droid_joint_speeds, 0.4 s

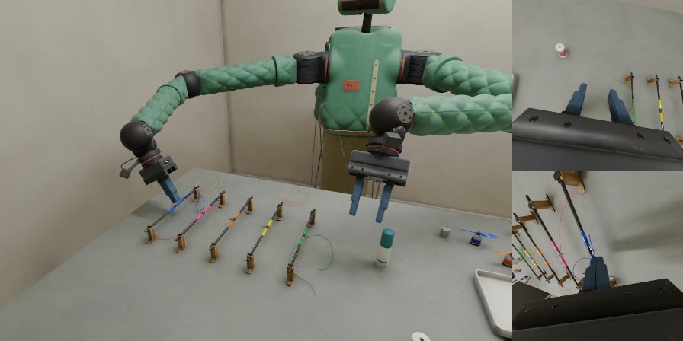R joints 81 67 -87 79 116 -72 -158, 839 -563 852, 11 49 -86, -25 -83 -50, 0. L joints 87 23 -85 86 58 -67 -130, 978 -52 960, 58 -19 -79, -31 -95 0, 40. Torso joints 582. Camera 1506 -152 1304, -87 -21 -44, -22 97 -2

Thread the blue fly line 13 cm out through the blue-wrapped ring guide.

[0.00, -0.08, 0.02, -0.14, 0.06, -0.15, -0.06, 0.88, 0.00, 0.00, 0.00, 0.00, 0.00, 0.00, 0.00, 0.64, 0.003]
